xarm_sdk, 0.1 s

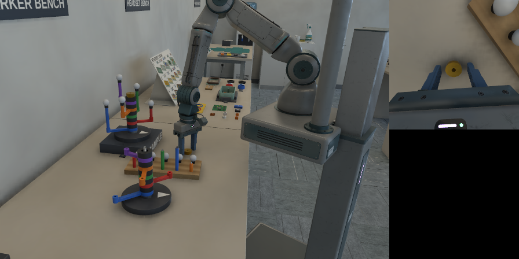R 370 270 17, -1 0 -100, 9 100 0, 53. Base. Camera -360 1142 563, 58 -72 -37, -77 -63 3
arm.set_servo_cartesian([369.8, 270.2, 17.3, -179.8, -0.4, 175.1])
arm.set_gripper_position(409)
base.move(0.0, 0.0, 0.0)

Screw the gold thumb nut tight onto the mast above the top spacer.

arm.set_servo_cartesian([369.6, 270.3, 18.0, -179.8, -0.4, 175.1])
